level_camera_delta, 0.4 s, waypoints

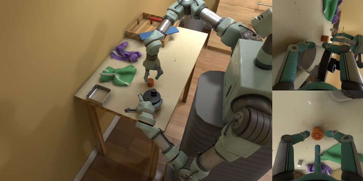R 73 890 890, 0 100 0, -100 0 7, 49, tips 0 -33 147, 29 16 146, -28 16 146. L 35 917 739, 2 42 91, -48 -79 38, 69, tips 0 23 145, 17 -5 143, -77 -40 141. Base. Camera 961, -1 75 66, 100 1 0

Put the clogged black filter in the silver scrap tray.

R508418366500500500501t500500500i501500500m499500500 L500504499500500499485t498482491i484490496m539525507 B500500500
